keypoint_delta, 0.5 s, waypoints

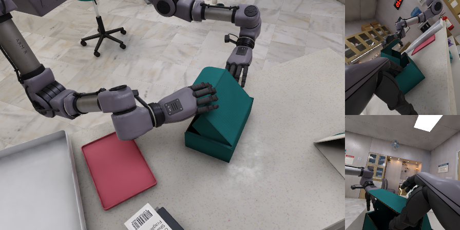R 37 548 540, 53 60 59, 76 -64 -3, 81, tips 15 -2 125, 25 95 125, 5 95 125, -15 96 122, -38 94 107. L 172 666 719, -11 89 -44, 44 45 78, 96, tips 15 12 123, 26 -107 124, 5 -107 125, -16 -107 122, -40 -102 103. Base. Camera 1487, -5 75 66, 100 6 0

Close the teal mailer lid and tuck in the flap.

R499474501456489522481527510t500501500i500500500m500500500r500500500l500500501 L498505498498496500505508509t500500500i499509503m500504501r501501500l500500500 B500500500
